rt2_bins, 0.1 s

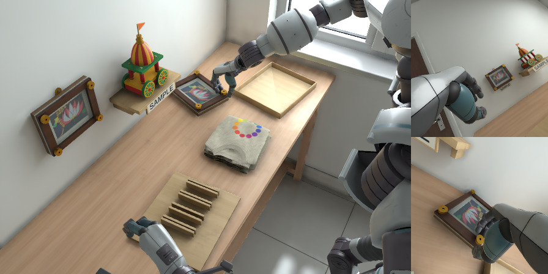R 767 -357 53, -1 -1 -100, 98 -18 -1, 36, tips 21 30 153, 34 87 154, 9 86 154. L 533 471 248, 75 -16 -64, -63 13 -77, 24, tips 21 -35 153, 30 -80 155, 6 -80 155. Base. Camera 115 820 1112, 38 -60 -71, -85 -53 -1

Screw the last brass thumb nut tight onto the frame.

0 128 128 128 128 129 153 177 128 128 128 128 128 128 128 128 128 128 128 128 128 128 128 203 128 128 128 128 128 128 128 128 128 128 128 128
